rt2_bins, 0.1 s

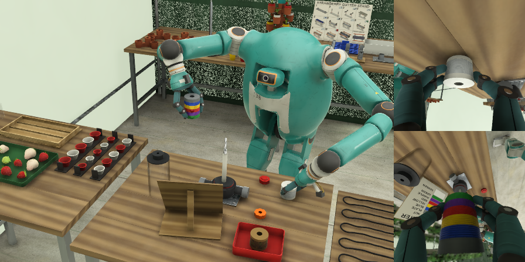R 567 -81 280, 7 46 -88, -99 14 0, 46, tips 0 -32 145, 12 32 147, -12 32 147. L 456 288 37, -17 -56 -81, 96 -29 0, 47, tips 0 32 145, 12 -31 147, -12 -32 147. Base. Camera 1661 782 975, -69 -53 -49, -61 79 1

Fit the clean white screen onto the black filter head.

0 128 128 128 128 128 128 191 128 128 128 128 128 128 128 128 128 128 128 137 127 129 129 193 128 128 128 128 129 128 128 129 128 128 128 128
